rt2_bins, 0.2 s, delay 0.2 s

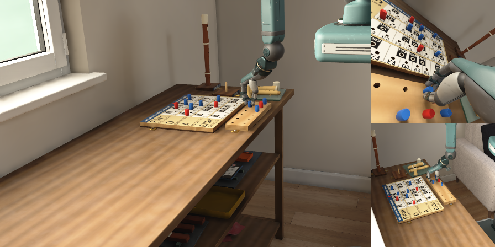R 483 -177 822, 0 0 -100, 91 -42 0, 10, tips 15 33 124, 24 58 126, 6 59 125. Base. Camera -202 1444 1318, 49 -81 -31, -86 -50 -7

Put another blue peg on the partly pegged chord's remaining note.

0 128 128 128 128 128 128 255 129 134 126 128 125 127 128 126 127 128 128 128
